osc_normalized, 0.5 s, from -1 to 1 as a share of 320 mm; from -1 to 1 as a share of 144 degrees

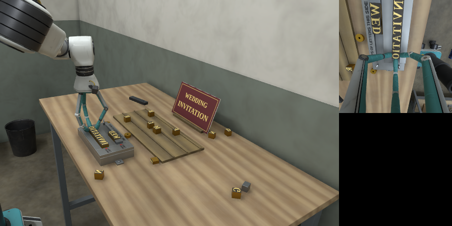R 428 -238 53, 2 0 -100, -88 47 -2, 17, tips 0 -18 200, 15 11 199, -7 4 196. Base. Camera 150 -1178 529, 51 76 -40, 84 -54 3

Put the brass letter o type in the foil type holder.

[-0.002, -0.003, 0.024, 0.000, 0.000, 0.000, 0.68, 0.000, -0.020, 0.002, 0.018, 0.015, 0.000, -0.015, 0.008, 0.001, 0.000, 0.000, 0.000]
